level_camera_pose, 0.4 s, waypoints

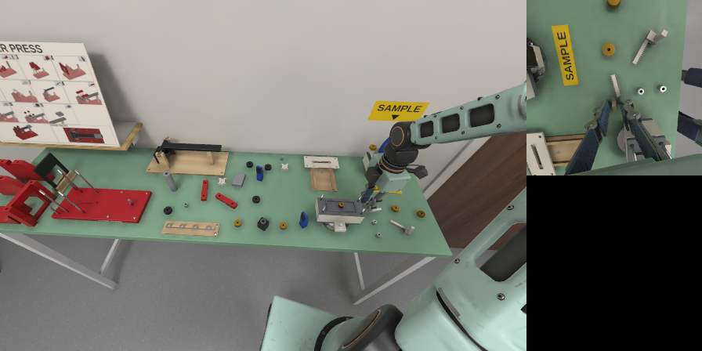R 338 616 396, 0 100 -1, 12 -1 -99, 23. Base. Camera 653, 0 77 64, 100 0 0
R584654349500600499512499401023 B500500500

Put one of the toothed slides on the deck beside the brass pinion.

R585654349500600499511499401000
